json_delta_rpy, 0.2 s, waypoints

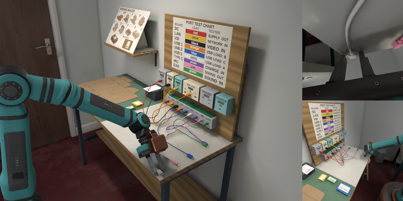R 562 -306 19, -11 -72 -68, 99 -15 0, 29. Base. Camera -30 -951 781, 58 68 -44, 76 -65 -1

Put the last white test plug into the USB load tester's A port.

{"arm": {"position": {"x": -0.1, "y": 0.0, "z": -0.2}, "grip": 0.00}, "base": {"forward": -0.1, "left": -0.1, "turn_left": 0.0}}
